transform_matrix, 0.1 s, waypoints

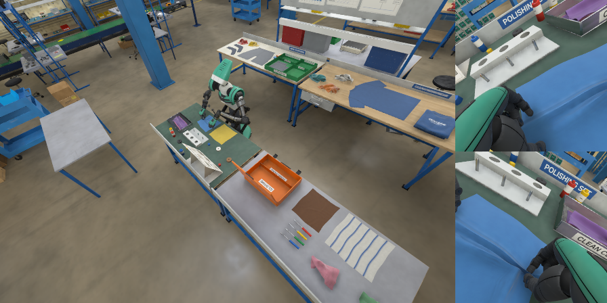R 414 -85 13, 0 18 -98, 100 1 0, 0, tips 16 46 121, 16 61 124, 6 45 63, -10 43 56, -22 42 51. L 432 110 15, -2 -17 -98, -100 5 1, 28, tips 15 -16 124, 15 -76 125, 6 -44 74, -9 -40 66, -22 -39 60. Base. Camera 1278 1691 1656, -34 -53 -78, -75 65 -12
right matrix: -0.014 1.000 -0.002 0.414 0.983 0.014 0.184 -0.085 0.184 0.001 -0.983 0.013; gripper: 0.000; thumb: 0.016 0.046 0.121; index: 0.016 0.061 0.124; middle: 0.006 0.045 0.063; ring: -0.010 0.043 0.056; little: -0.022 0.042 0.051
left matrix: -0.052 -0.998 -0.018 0.432 -0.983 0.054 -0.174 0.110 0.175 0.009 -0.985 0.015; gripper: 0.028; thumb: 0.015 -0.016 0.124; index: 0.015 -0.076 0.125; middle: 0.006 -0.044 0.074; ring: -0.009 -0.040 0.066; little: -0.022 -0.039 0.060
base: 0.000 0.000 0.000

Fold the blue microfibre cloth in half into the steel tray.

right matrix: -0.015 1.000 0.002 0.414 0.983 0.014 0.181 -0.086 0.181 0.005 -0.983 0.009; thumb: 0.017 0.057 0.116; index: 0.018 0.050 0.120; ring: -0.011 0.042 0.056; little: -0.021 0.040 0.052
left matrix: -0.052 -0.998 -0.028 0.432 -0.984 0.056 -0.171 0.110 0.172 0.018 -0.985 0.011; gripper: 0.029; thumb: 0.015 -0.018 0.125; index: 0.015 -0.078 0.126; little: -0.021 -0.039 0.060
base: 0.000 0.001 0.000
